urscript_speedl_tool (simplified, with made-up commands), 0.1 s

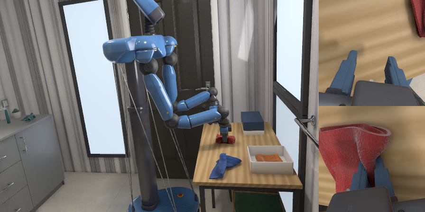R 365 680 1582, 9 95 31, -26 32 -91, 14. L 370 630 1803, 7 96 -27, -65 -16 -74, 46. Base. Camera 712, -3 25 97, 99 11 0

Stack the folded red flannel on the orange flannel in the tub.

right: speedl(in_tool([0.012, -0.024, -0.061, 0.30, 0.01, 0.10]), a=5)
right: rq_move(230)
left: speedl(in_tool([0.000, 0.000, 0.000, 0.00, 0.00, 0.00]), a=5)
left: rq_move(131)
set_base([0.000, 0.000, 0.00])
